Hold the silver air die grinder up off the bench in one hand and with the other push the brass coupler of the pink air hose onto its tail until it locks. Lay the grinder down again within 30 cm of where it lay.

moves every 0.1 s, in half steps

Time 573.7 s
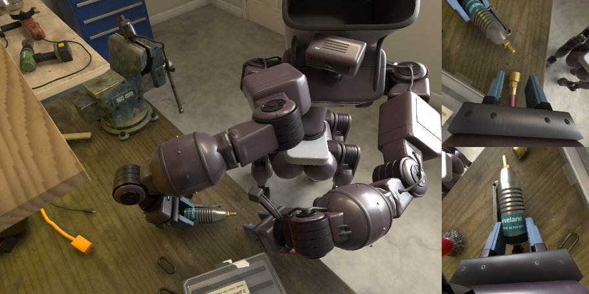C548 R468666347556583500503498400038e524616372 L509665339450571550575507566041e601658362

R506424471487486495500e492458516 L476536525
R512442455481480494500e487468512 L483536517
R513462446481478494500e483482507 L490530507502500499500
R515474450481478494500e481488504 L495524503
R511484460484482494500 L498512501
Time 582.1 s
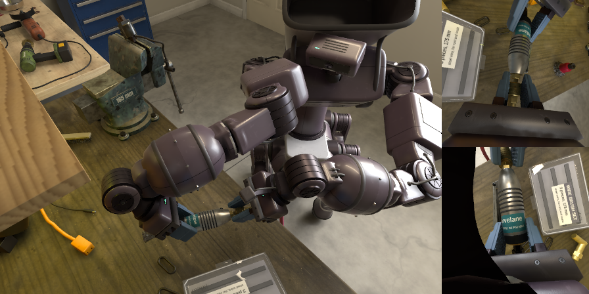C548 R471654333560580497523479405038e520608375 L498650338424565496477479595022e609659359

L501500502
hold
hold
L501498502
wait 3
L508498501
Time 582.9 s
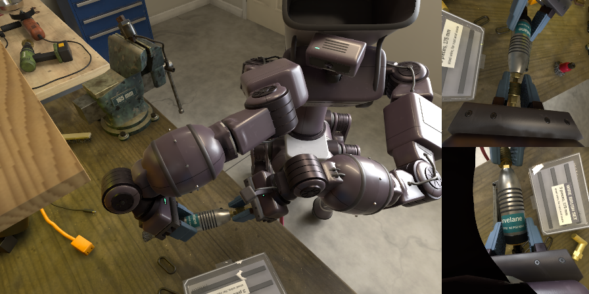C548 R471654333560580497523479405038e520608375 L498650339424565496477479595022e609659359

L515496504502500499500
L515496504
hold
L496498501
L489498498
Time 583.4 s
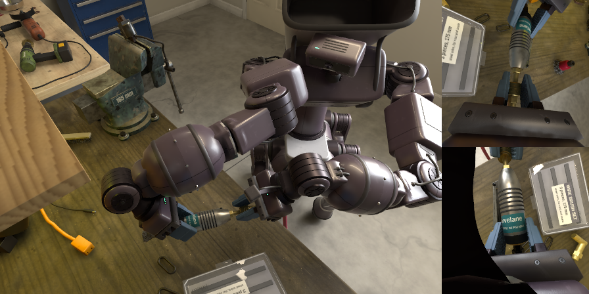C548 R471654333560580497523479405038e520608375 L500650339424565496477479595022e611659359

L482498496
L479498495
L480498497
L480498497
L480498497
